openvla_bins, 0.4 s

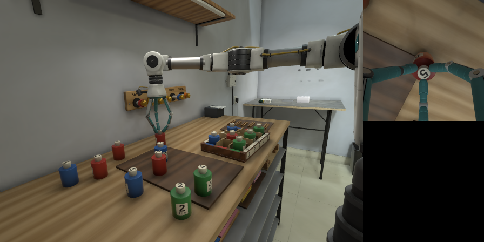R -98 39 805, 5 97 23, 66 -20 72, 22, tips 0 -19 199, 15 9 200, -14 8 200. Base. Camera 303, -5 -97 -23

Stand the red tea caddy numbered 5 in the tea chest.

128 129 128 128 128 128 6 128 131 127 125 125 127 132 126 127 128 128 128
